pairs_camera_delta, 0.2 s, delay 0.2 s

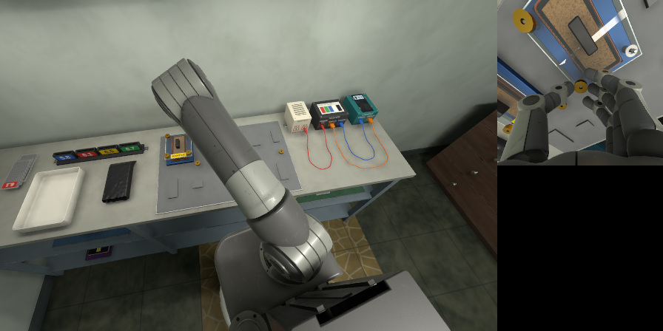R -175 -81 1029, -1 53 84, 86 44 -27, 24, tips 0 -23 176, 30 15 176, 0 24 179, -30 17 177. Camera 894, 0 -54 -84

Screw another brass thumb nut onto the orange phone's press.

position x=+0 y=-2 z=-4 rotation rx=+0.0 ry=+0.7 rz=+0.2 grip=+7 thumb thumb_x=+0 thumb_y=-4 thumb_z=+0 index index_x=+0 index_y=+5 index_z=+0 middle middle_x=+0 middle_y=+3 middle_z=-1 ring ring_x=+0 ring_y=+5 ring_z=+0
